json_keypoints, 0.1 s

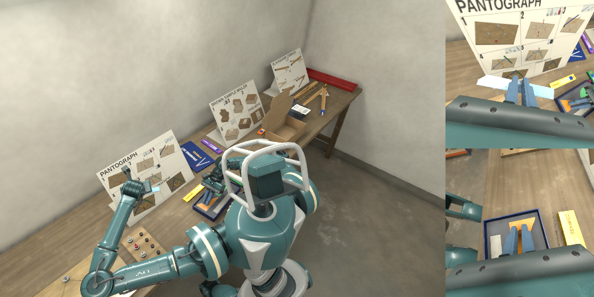R 370 26 44, -23 62 -75, 93 36 1, 9. L 460 294 232, 63 -17 -76, -26 -97 0, 9. Base. Camera -339 405 1112, 62 -42 -67, -56 -83 0
{"right": {"points": [397.1, -47.8, 134.1, 356.1, 21.2, 43.6, 383.4, 31.6, 43.9]}, "left": {"points": [383.9, 314.9, 322.8, 455.7, 280.0, 232.0, 463.3, 308.3, 231.9]}, "base": [0.0, 0.0, 0.000]}

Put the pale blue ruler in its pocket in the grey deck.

{"right": {"points": [397.1, -47.7, 132.1, 357.1, 21.5, 41.6, 382.4, 31.2, 41.9]}, "left": {"points": [383.8, 315.1, 322.7, 455.7, 281.1, 231.8, 462.9, 307.6, 231.8]}, "base": [0.0, -0.2, 0.000]}
